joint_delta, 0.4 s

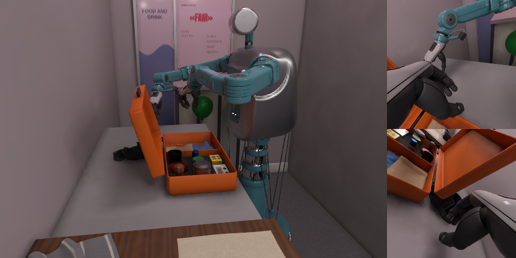R joints 79 34 -79 93 82 -50 -10, 538 -54 925, 4 8 -100, 43 90 9, 27, tips 15 26 124, 21 68 125, 4 68 125. L joints 89 55 -82 134 79 -51 49, 366 65 1012, -27 -32 -91, -76 64 0, 27, tips 15 -26 124, 21 -68 126, 4 -68 125. Torso joints 292. Base. Camera 543 1402 1340, -13 -94 -31, -99 14 0

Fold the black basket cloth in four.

R488415490390452531515503t500498500i501502500m500500500 L500500500500500500500499t500500500i500500500m500500500 B500500500
